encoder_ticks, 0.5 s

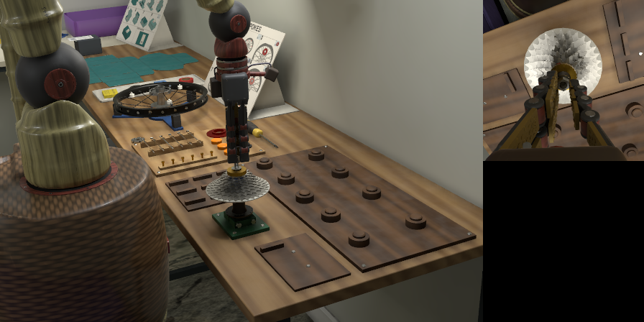R joints -8 -8 38 121 0 29 -160, 384 50 974, -1 0 -100, 20 98 0, 14. Torso joints 269. Camera -1 -1190 1487, 28 88 -38, 94 -32 -6
1957,1960,2480,3421,2046,2380,227,14,269

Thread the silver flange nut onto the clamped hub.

1957,1971,2489,3417,2047,2365,226,7,269
